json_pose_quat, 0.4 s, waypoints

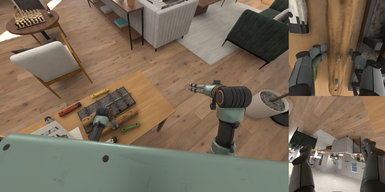R 495 -284 377, 68 -13 -72, 1 99 -16, 126, tips 0 -75 146, 12 74 147, -12 74 147. L 341 253 41, 0 0 -100, 76 65 0, 50, tips 0 37 145, 12 -29 147, -12 -29 147. Base. Camera 141 7 847, 50 5 -87, 10 -100 0
{"right": {"position": [0.495, -0.284, 0.377], "rotation": [0.364, -0.023, 0.928, -0.077], "gripper": 0.126, "thumb": [0.000, -0.075, 0.146], "index": [0.012, 0.074, 0.147], "middle": [-0.012, 0.074, 0.147]}, "left": {"position": [0.341, 0.253, 0.041], "rotation": [0.001, 0.418, 0.908, 0.001], "gripper": 0.050, "thumb": [0.000, 0.037, 0.145], "index": [0.012, -0.029, 0.147], "middle": [-0.012, -0.029, 0.147]}, "base": [0.000, 0.000, 0.000]}

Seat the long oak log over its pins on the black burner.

{"right": {"position": [0.495, -0.284, 0.378], "rotation": [0.365, -0.023, 0.928, -0.077]}, "left": {"position": [0.370, 0.263, 0.129], "rotation": [0.012, 0.224, 0.974, 0.003], "gripper": 0.035, "thumb": [0.000, 0.007, 0.136], "index": [0.012, -0.003, 0.139], "middle": [-0.012, -0.003, 0.139]}}
